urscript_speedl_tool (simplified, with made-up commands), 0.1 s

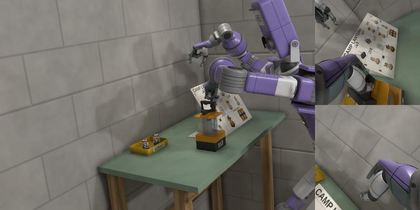R 181 263 1987, -32 94 12, -88 -34 33, 28, tips 16 17 124, 15 77 126, 6 44 74, -10 40 66. L 221 444 1742, -17 98 -4, 17 -1 -98, 13, tips 16 -28 124, 15 -67 125, 7 -44 67, -10 -41 59. Base. Camera 643, -2 23 97, 99 11 0

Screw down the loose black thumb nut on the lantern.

right: speedl(in_tool([0.000, 0.000, 0.000, 0.00, 0.00, 0.00]), a=5)
right: rq_move(181)
right: set_thumb([0.000, 0.000, 0.000])
right: set_index([0.000, 0.000, 0.000])
right: set_middle([0.000, 0.000, 0.000])
right: set_ring([0.000, 0.000, 0.000])
left: speedl(in_tool([0.003, -0.003, 0.003, -0.34, 0.00, -1.80]), a=5)
left: rq_move(212)
left: set_thumb([0.009, 0.010, -0.001])
left: set_index([0.000, 0.000, 0.000])
left: set_middle([0.000, 0.000, 0.000])
left: set_ring([0.000, 0.000, 0.000])
set_base([0.000, 0.000, 0.00])
